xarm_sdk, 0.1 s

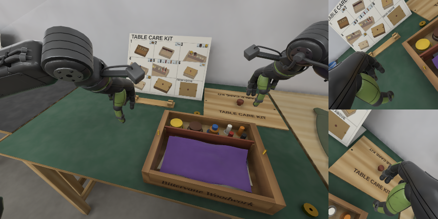R 568 -191 144, -1 -1 -100, 100 -1 -1, 48, tips 15 17 124, 24 80 125, 6 80 125, -10 41 66, -21 39 59. L 396 200 147, 0 0 -100, -100 1 0, 30, tips 15 -16 125, 15 -78 125, 6 -44 74, -10 -40 66, -22 -39 60. Base. Camera 105 20 415, 76 18 -63, 22 -97 0
right.set_servo_cartesian([568.1, -190.9, 144.4, -179.6, 0.7, 89.7])
right.set_gripper_position(429)
right.move_thumb(15.2, 16.5, 124.0)
right.move_index(23.5, 79.9, 125.4)
right.move_middle(6.4, 80.0, 124.7)
right.move_ring(-9.7, 40.7, 65.7)
right.move_little(-21.0, 39.4, 59.1)
left.set_servo_cartesian([396.1, 200.0, 146.9, 180.0, 0.1, -90.7])
left.set_gripper_position(264)
left.move_thumb(14.6, -15.7, 124.6)
left.move_index(15.3, -77.6, 125.2)
left.move_middle(5.7, -43.5, 74.0)
left.move_ring(-9.7, -40.2, 65.9)
left.move_little(-21.5, -39.5, 59.7)
base.move(0.0, 0.0, 0.0)

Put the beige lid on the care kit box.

right.set_servo_cartesian([598.5, -197.3, 141.3, -180.0, 0.7, 89.6])
right.set_gripper_position(460)
right.move_thumb(15.2, 13.4, 124.1)
right.move_index(23.5, 80.3, 125.6)
right.move_middle(6.5, 79.6, 124.5)
right.move_ring(-9.8, 40.9, 66.2)
right.move_little(-21.5, 39.4, 59.5)
left.set_servo_cartesian([396.0, 200.1, 147.0, 180.0, 0.0, -90.8])
left.set_gripper_position(261)
left.move_thumb(14.7, -15.7, 124.2)
left.move_index(14.8, -77.2, 125.1)
left.move_ring(-9.7, -40.9, 66.0)
left.move_little(-21.4, -39.5, 59.7)
base.move(-0.2, 0.3, 0.0)
